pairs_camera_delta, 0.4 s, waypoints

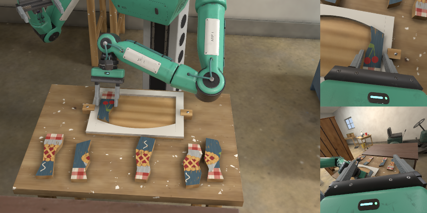R -388 -310 1425, 49 64 -60, -87 33 -36, 110. L -188 -14 1510, -6 98 17, -100 -7 4, 55. Camera 1016, 4 -76 -65

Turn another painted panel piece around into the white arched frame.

R: position x=+0 y=+0 z=+0 rotation rx=+0.0 ry=+0.0 rz=+0.0 | L: position x=-4 y=-4 z=-33 rotation rx=-0.3 ry=+0.1 rz=-0.1
